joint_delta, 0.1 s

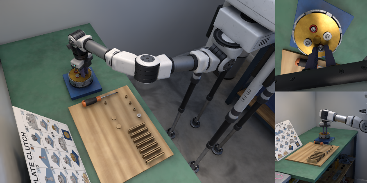R joints 1 97 101 70 79 83 -13, 750 -367 104, -1 0 -100, -84 -55 0, 19. Torso joints 669. Base. Camera 932 410 933, -35 -52 -78, -87 49 7

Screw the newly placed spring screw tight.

R497490486498514506784481 B500500500
